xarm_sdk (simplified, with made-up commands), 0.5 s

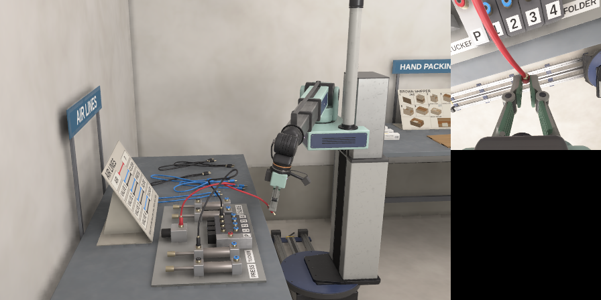R 385 723 943, 17 -5 -98, -25 -97 0, 11. Base. Camera 632 2211 1591, -5 -96 -28, -100 6 -1
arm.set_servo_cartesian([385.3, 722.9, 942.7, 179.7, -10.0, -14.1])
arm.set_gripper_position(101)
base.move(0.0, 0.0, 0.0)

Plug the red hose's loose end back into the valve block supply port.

arm.set_servo_cartesian([436.3, 807.4, 948.8, 180.0, -33.2, -18.9])
arm.set_gripper_position(3)
base.move(0.0, -0.1, 0.0)
